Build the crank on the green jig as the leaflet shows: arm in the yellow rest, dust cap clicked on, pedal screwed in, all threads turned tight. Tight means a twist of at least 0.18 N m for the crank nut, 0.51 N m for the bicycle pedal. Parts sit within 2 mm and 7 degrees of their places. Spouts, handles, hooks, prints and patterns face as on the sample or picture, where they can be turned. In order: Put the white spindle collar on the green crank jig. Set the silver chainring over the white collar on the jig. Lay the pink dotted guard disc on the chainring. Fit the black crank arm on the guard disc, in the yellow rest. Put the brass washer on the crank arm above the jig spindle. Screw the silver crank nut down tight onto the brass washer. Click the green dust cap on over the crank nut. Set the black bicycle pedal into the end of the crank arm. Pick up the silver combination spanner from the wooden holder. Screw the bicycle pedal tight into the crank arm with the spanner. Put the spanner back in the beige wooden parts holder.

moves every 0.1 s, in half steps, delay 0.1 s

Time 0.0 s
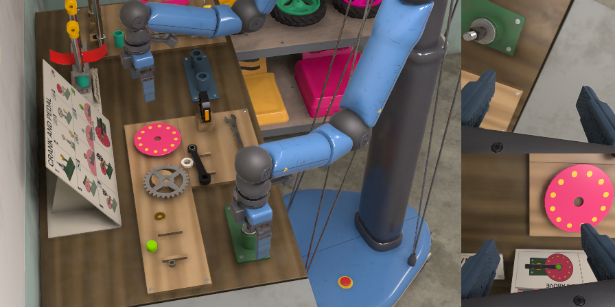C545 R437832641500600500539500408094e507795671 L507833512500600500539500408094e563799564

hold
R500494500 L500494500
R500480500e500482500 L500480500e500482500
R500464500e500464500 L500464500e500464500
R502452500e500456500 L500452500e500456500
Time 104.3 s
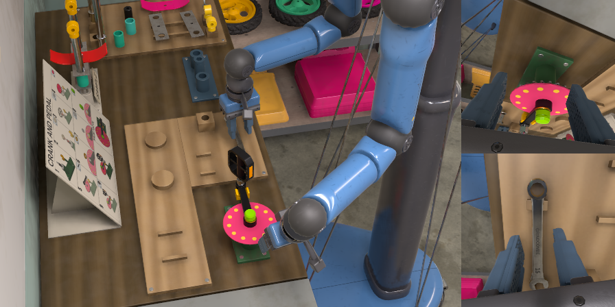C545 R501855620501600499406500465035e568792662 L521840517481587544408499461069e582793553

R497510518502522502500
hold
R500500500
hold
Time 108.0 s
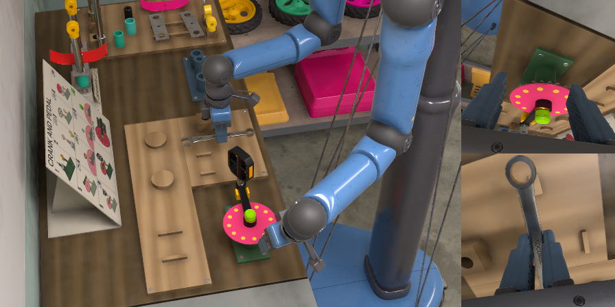C545 R488851611502600503516503401014e554793653 L521840516481587544408499461069e582793553

R481490478499430496500
R481490478499430496500
R481490478499430496500
R481490478499430496500
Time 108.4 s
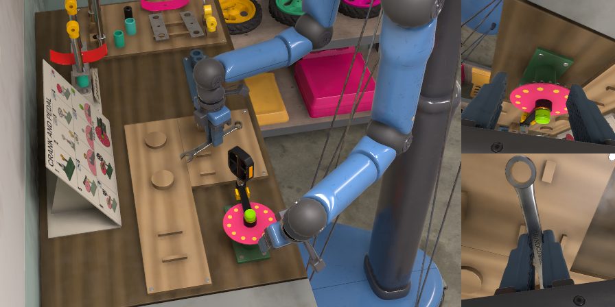C545 R484849606504600505564501424014e548792648 L521840516481587544408499461069e582793553

R481490478498432498500
R483490479499432496500
R481490478499430496500
R480490478499430496500
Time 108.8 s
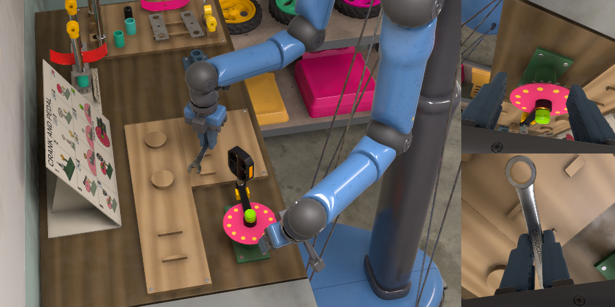C545 R480847601504600506594498466014e543791644 L521840516481587544408499461069e582793553

R481490478497430493500
R482488476497430493500
R486490477497430493500
R490490476499432496500
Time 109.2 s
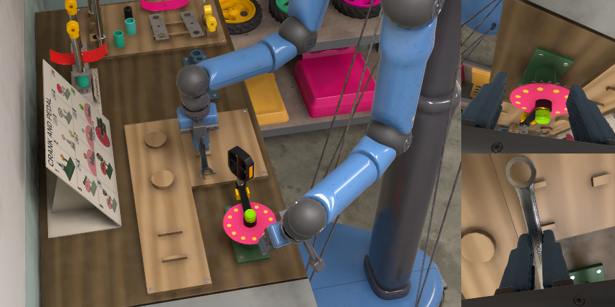C545 R476845596505600507598493519014e537789640 L521840516481587544408499461069e582793553

R501490472499442496500
R512492466499452496500
R514496456498458498500
R507498448498458500500
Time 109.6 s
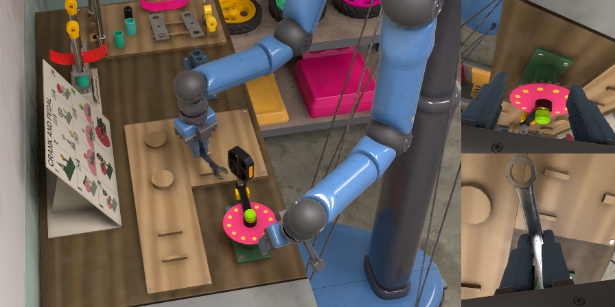C545 R476843590506599509579490560014e534788636 L521840517481587544408499461069e582793553

R490500443498448500500
R472498438500438500500
R469498436500432500500
R477498433498430500500
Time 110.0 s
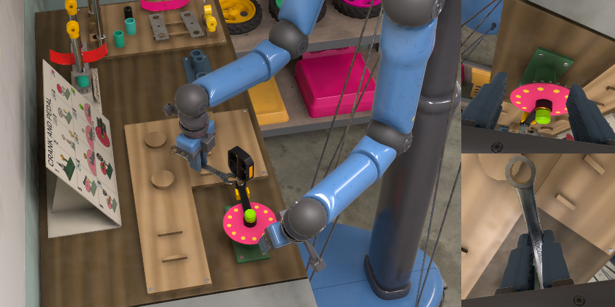C545 R474843577502599510550490586014e530784628 L521840517481587544408499461069e582793553

R490498431498432500500
R498498429500432500500
R508498430500430502500
R516498434498432502500
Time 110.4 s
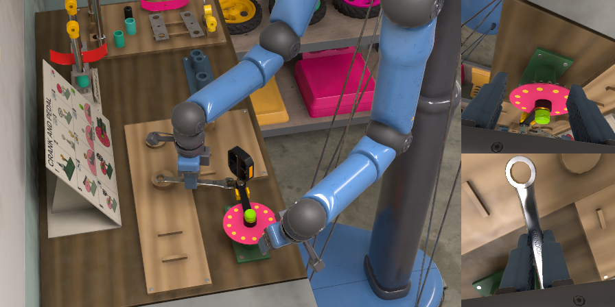C545 R471843562498599510500490599014e525777617 L521840516481587544408500461069e582793553

R518498444498444500500
R517498460500460500500
R510498479500478500500
hold
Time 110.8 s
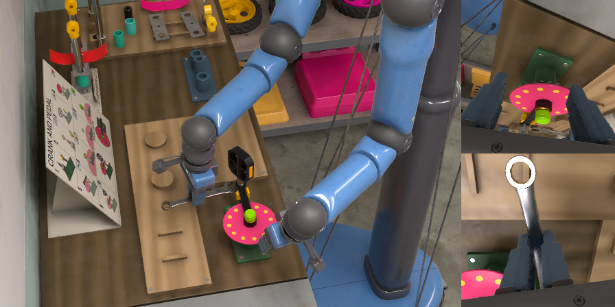C545 R475843550493599508458490590014e525774610 L521840516481587544408499461069e582793553

R500498500
hold
R502498500
R505498505
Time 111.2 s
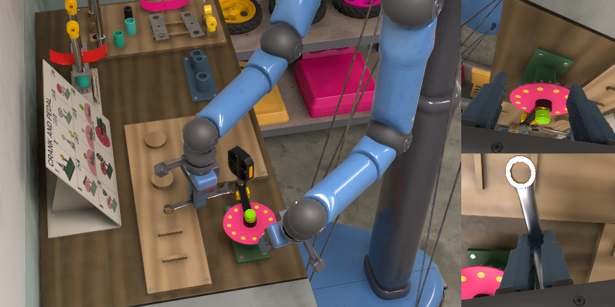C545 R475843549493599507456490589014e525773609 L521840517481587544408499461069e582793553

R511500508
R511500508
R507498507
R507498507
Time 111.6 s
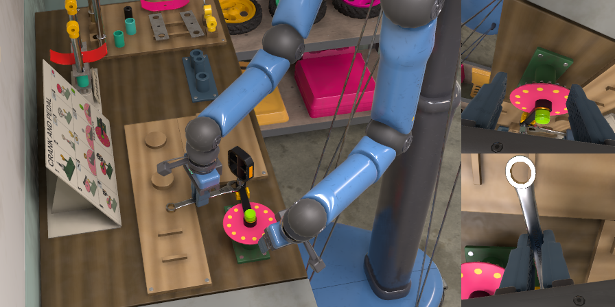C545 R477843550493599507456490589014e527775611 L521840516481587544408499461069e582793553

R507500507
R510500510
R514500513502498498500
R514502513
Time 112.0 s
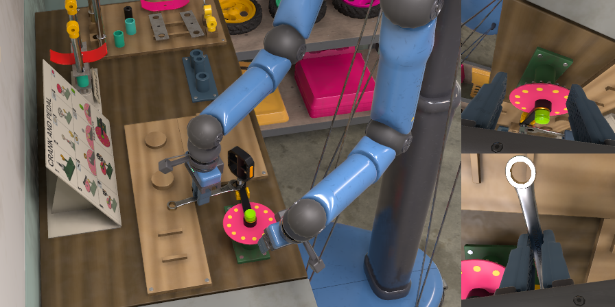C545 R477843551492600506456491589014e528777613 L521840516481587545408500461069e582793553

hold
hold
R505502505
R498502500
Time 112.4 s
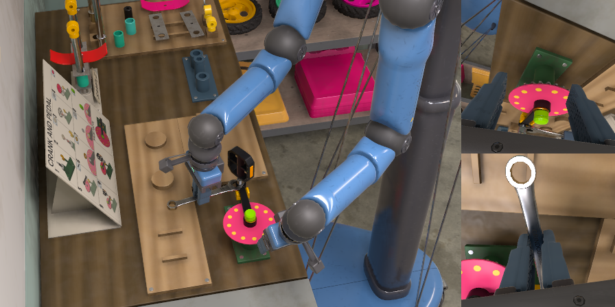C545 R477843551492599506456491589014e528777613 L521840516481587545408500461069e582793553

R491502492
R486498489
R489498492
hold
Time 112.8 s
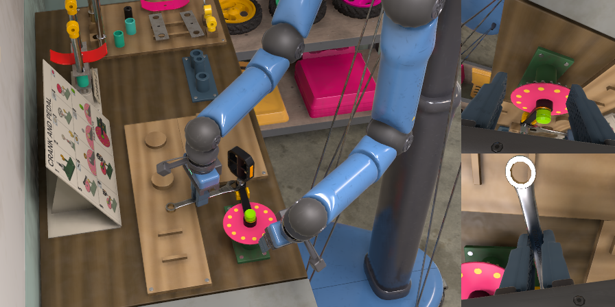C545 R476843550493599508455490589014e526774610 L522840517481587544408499461069e582793553

R500500498
hold
hold
hold
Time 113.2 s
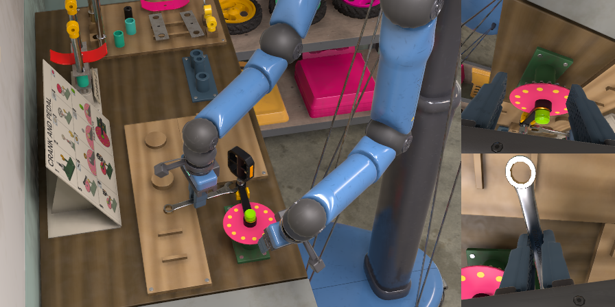C545 R475843549493599508455490589014e525773609 L521840516481587544408500461069e582793553

R505498493502494502500
R511498486504488503500
R512498492
R511498504
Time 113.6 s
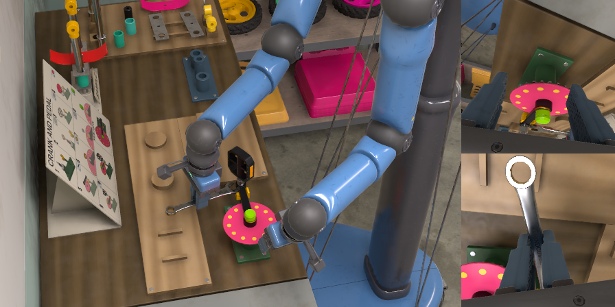C545 R476843548492599508451489587014e526773608 L521840517481587544408499461069e582793553

R510498510
R506500509
R506500509
R510500510
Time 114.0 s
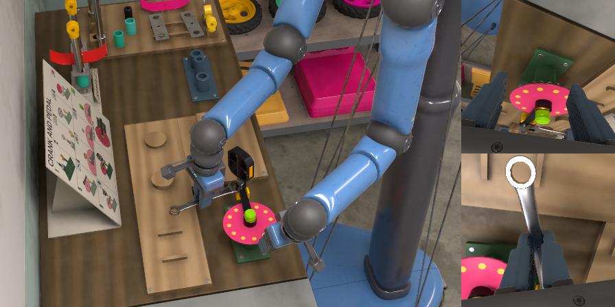C545 R478843549491599508451488586014e528775610 L521840516481587544408500461069e582793553

R514500511
R518500511
R517500509500502498500
hold
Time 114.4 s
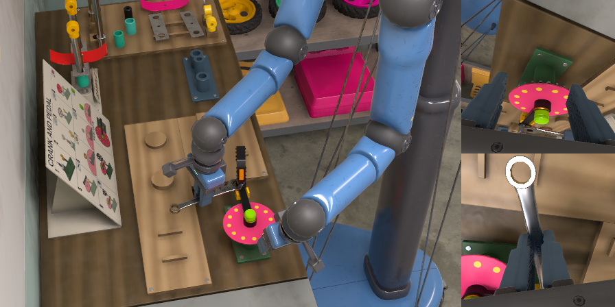C545 R478842550490599508450488586014e529776612 L521840516481587545408500461069e582793553

hold
hold
R510504502
R503504494
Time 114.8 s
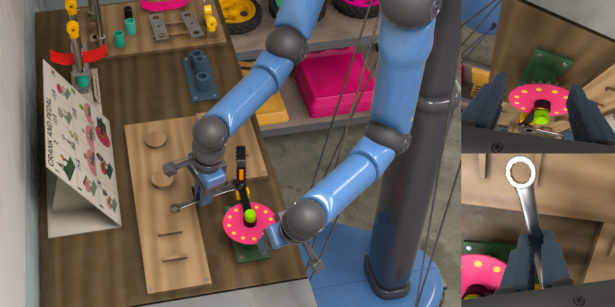C545 R478842550490599507450488586014e529777612 L521840516481587545408500461069e582793553

R496500489
R490498486
R490498488
hold
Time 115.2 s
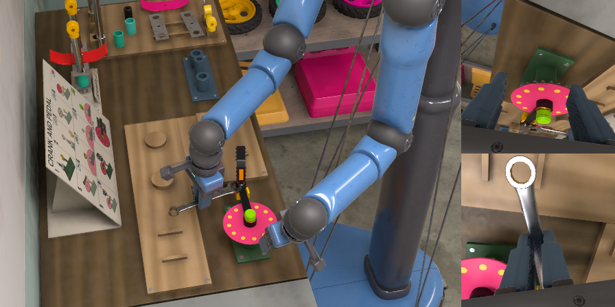C545 R477843548491599509450488586014e527773608 L522840517481587544408499461069e582793553

hold
hold
R494498511489510492500
R484498522482520485500
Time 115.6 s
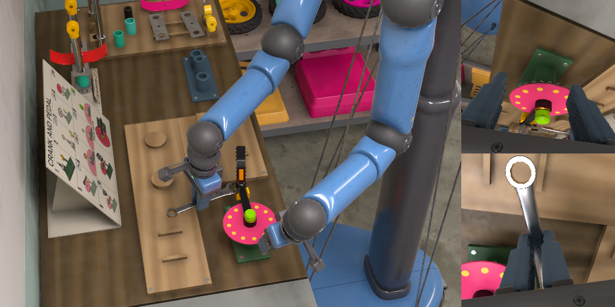C545 R477843547492599508451490586014e526773608 L521840516481587544408500461069e582793553

R480498535486532487500
R478500543495542495500
R481500551500552500500
R488500559502558500500
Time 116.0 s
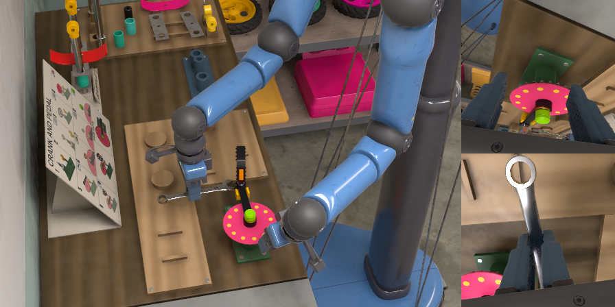C545 R472843555500600500476500597014e524776615 L521840517481587544408500461069e582793553

R494498558500554500500
R497498550500546500500
R502500537500536500500
R504500525502524500500
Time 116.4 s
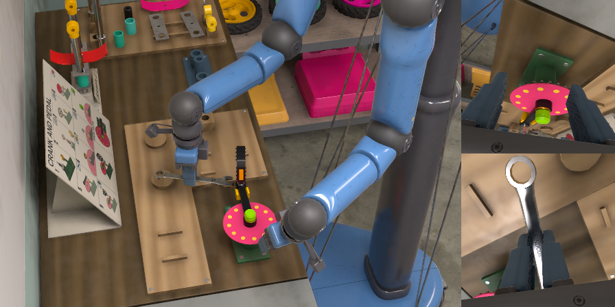C545 R471843567500600500515500599014e526781623 L521840517481587544408499461069e582793553

R508500514502512500500
R509498504
R512498500
R512498500
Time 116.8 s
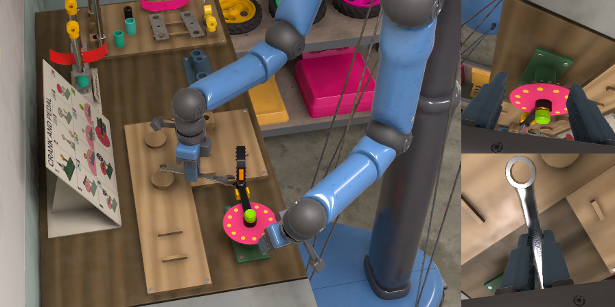C545 R472843569500600500523500597014e529783626 L521840516481587544408500461069e582793553

R510500502
R510500502
R512500500
R514500500
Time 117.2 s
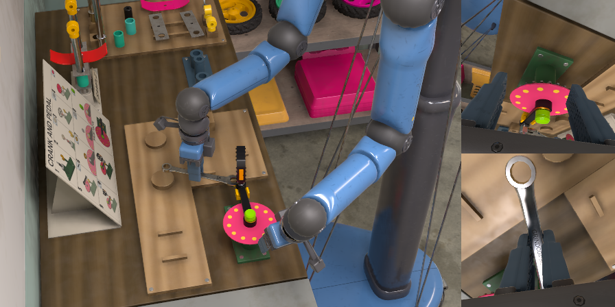C545 R474843570499600500523500597014e530784627 L521840516481587544408500461069e582793553

R508498501
hold
hold
hold
R508500514500514500500
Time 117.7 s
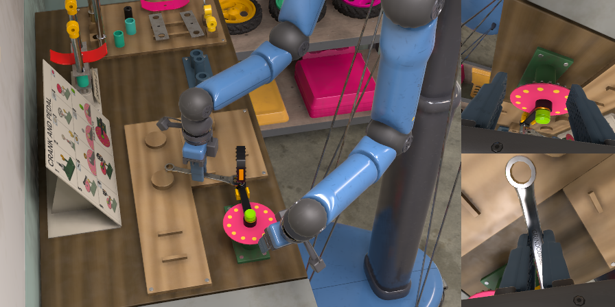C545 R476843569500600500523500597014e531784627 L521840516481587544408499461069e582793553

R516498527500532500500
R523498541500552500500
R531498552500568500500
R544498559500584498500
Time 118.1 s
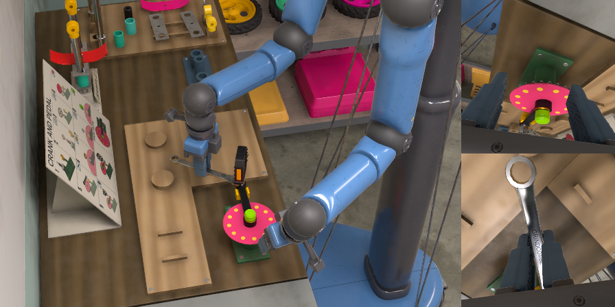C545 R478843575500600500545500589014e535787632 L521840517481587544408500461069e582793553

R557500557500596498500
R571500547502600498500
R579500534502600498500
R582500519502598498500
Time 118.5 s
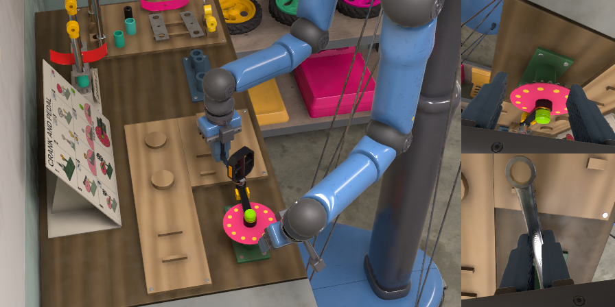C545 R491843587499600500592501538014e547792644 L521840517481587544408499461069e582793553

R582500504500596498500
R579500488501594496500
R574498472501590496500
R564498463498584498500
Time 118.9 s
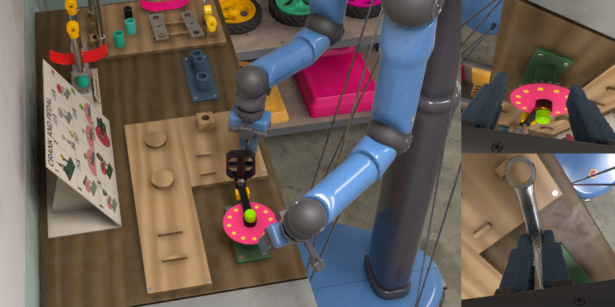C545 R508843588499600500594501465014e556793652 L521840517481587544408499461069e582793553

R554500457496578497500
R540500460497564495500
R524498468499544496500
R517498485498524498500
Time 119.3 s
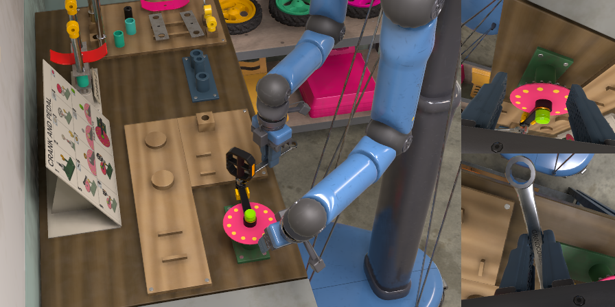C545 R520843580500600500558500419014e556793651 L521840516481587544408499461069e582793553

R515500505498506500500
R517500517
R519498520
R508498524500488500500
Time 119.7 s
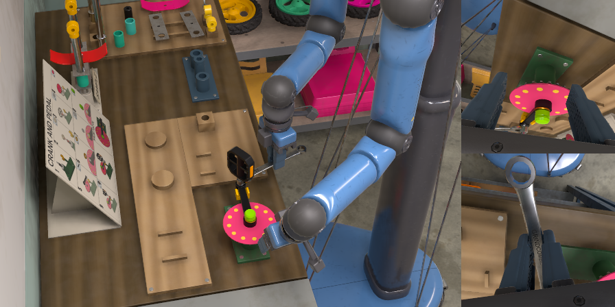C545 R523843580501600500550499413014e557793652 L521840516481587544408500461069e582793553

R492500531500472500500
R468500541500450500500
R442500551500430500500
R425500548500418502500
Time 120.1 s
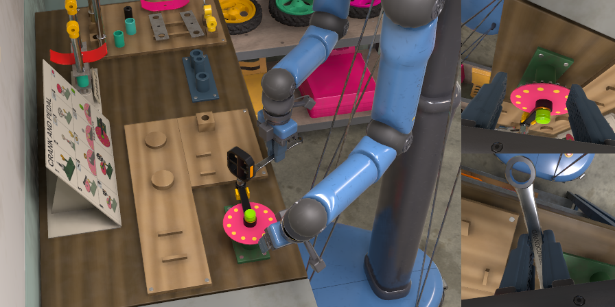C545 R522843587501600499567499426014e559793657 L521840516481587544408499461069e582793553

R416500536502414502500
R411498523502410502500
R404498505500406502500
R399498488500402502500
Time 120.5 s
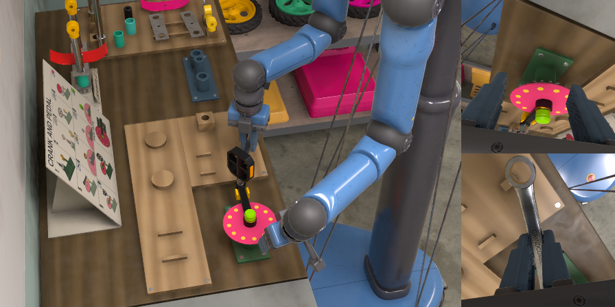C545 R504843595501600500598499482014e557793654 L521840517481587544408499461069e582793553

R396498465500394502500
R398498445500388502500
R410498423500386502500
R428498404500386502500
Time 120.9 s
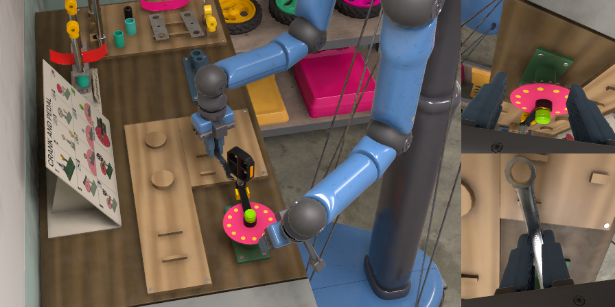C545 R482843588501600500582499557014e541790641 L521840517481587544408499461069e582793553

R455496388498384502500
R478496382498386502500
R501496389498394502500
R519496404498406500500
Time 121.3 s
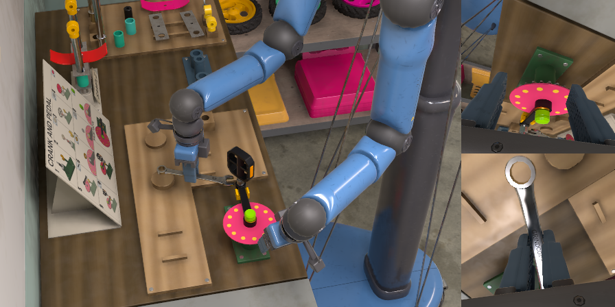C545 R471843566500600500510500599014e526781623 L521840516481588544408500461069e582793553

R527498428498428500500
R527498452498448500500
R520498477500470500500
R513498496
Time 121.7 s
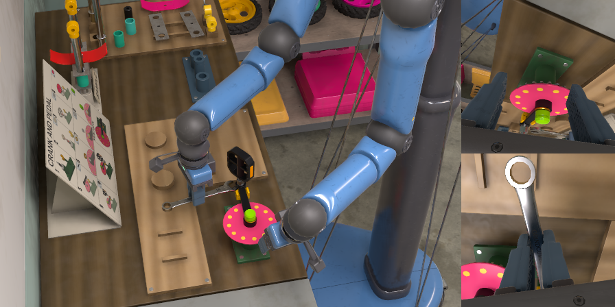C545 R475843549500600500455500589014e524775612 L521840516481587544408499461069e582793553

R509498506
R509500508
R510500510
R512498512
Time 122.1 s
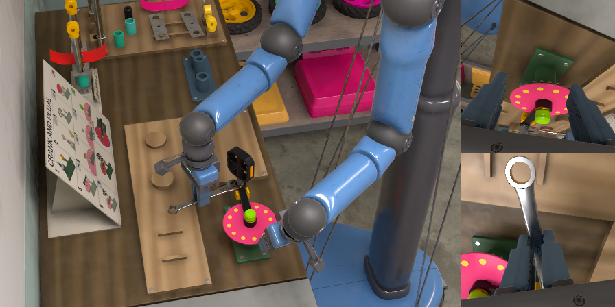C545 R478843550500600500451500587014e526776613 L521840517481587544408499461069e582793553

R508498510
hold
hold
hold
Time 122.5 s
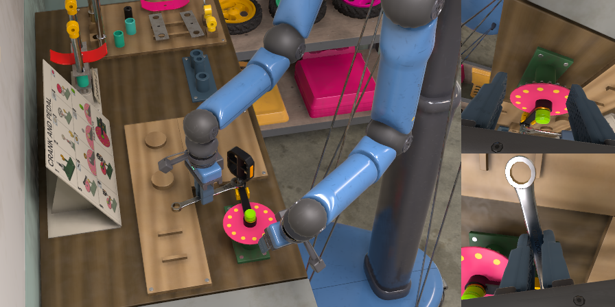C545 R479843551500600500451500587014e527777615 L521840516481587544408499461069e582793553

hold
R498500514500514502500
R492498531500532502500
R490500547500552500500
R487500561502570500500
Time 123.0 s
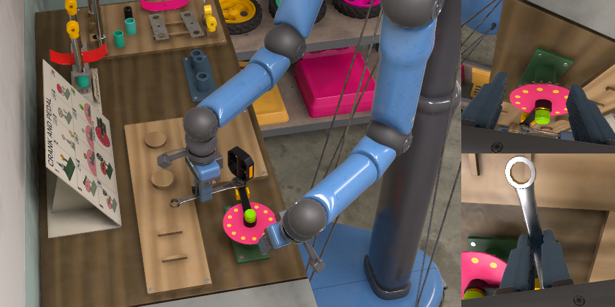C545 R478843554500600500462500592014e528779617 L521840516481587545408500461069e582793553

R493498574502584500500
R504498580500594500500
R520500581502598500500
R533500577502598498500
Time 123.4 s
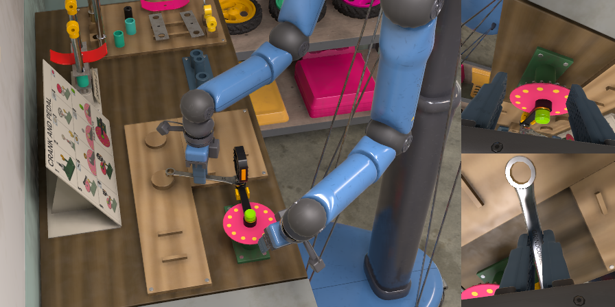C545 R477843570500600499524501597014e532785628 L521840517481587545408500461069e582793553

R549500570502598498500
R561498559502598498500
R571498547502600498500
R580500532502598498500
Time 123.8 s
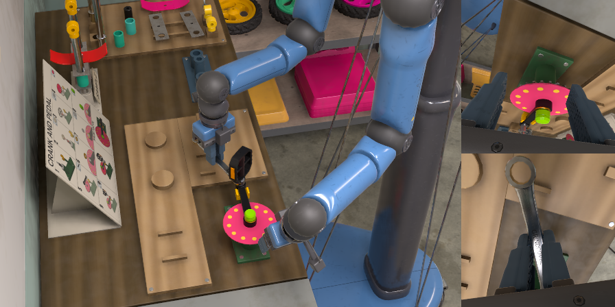C545 R487843585499600499584501554014e544791641 L521840517481587544408499461069e582793553

R585500515502598498500
R585500501501596496500
R580500486501594496500
R574500472500590498500
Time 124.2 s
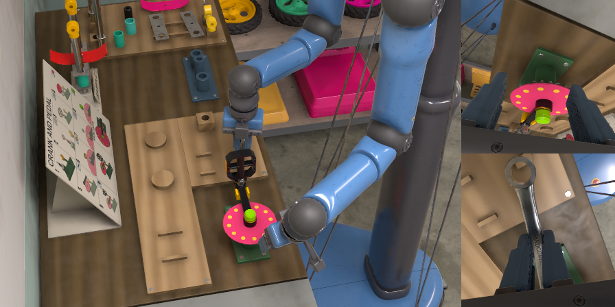C545 R505843589499600500598501480014e555793651 L521840517481587544408499461069e582793553

R564500463498584498500
R552500456497576495500
R536500460497558495500
R522498469496540497500
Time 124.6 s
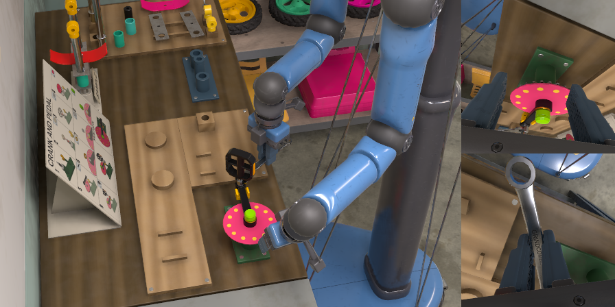C545 R519843582499600501566501424014e556793652 L521840516481587544408499461069e582793553

R517498487498520498500
R517498507
R519498518
R519500520498496500500
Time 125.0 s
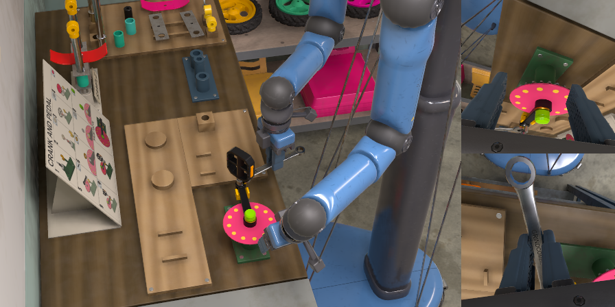C545 R523843579501600500549500413014e556793651 L521840516481587544408500461069e582793553

R506500523498484500500
R490500533500472500500
R464498542502450502500
R440500550502428502500
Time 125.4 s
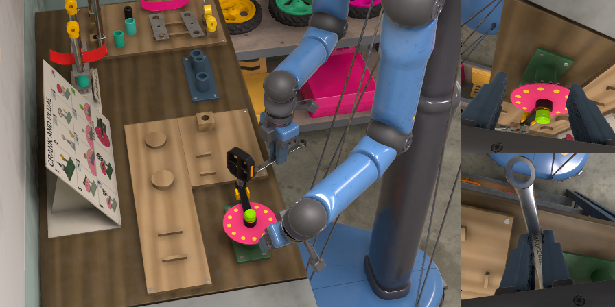C545 R524843585501600499559499419014e558793656 L522840517481587544408499461069e582793553

R425500546500416500500
R416500536500412500500
R409498522500410502500
R402498503500406502500
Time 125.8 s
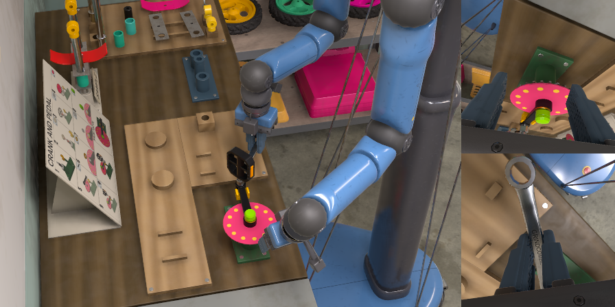C545 R509843594502600499594498467014e558793656 L521840517481587544408499461069e582793553

R399498486500402502500
R396498465500394502500
R398498443500388502500
R413498420500386502500
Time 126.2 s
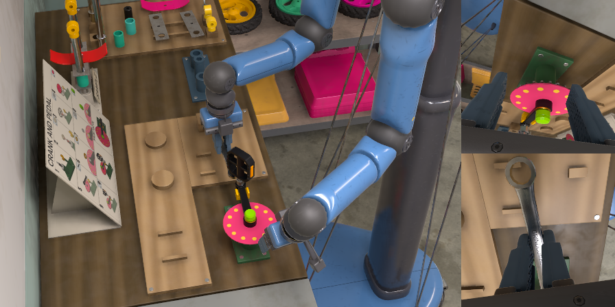C545 R487843591501600500592499540014e546792644 L521840517481587544408499461069e582793553

R430498402500386502500
R457496389498384502500
R480496383498386502500
R505498391498396502500
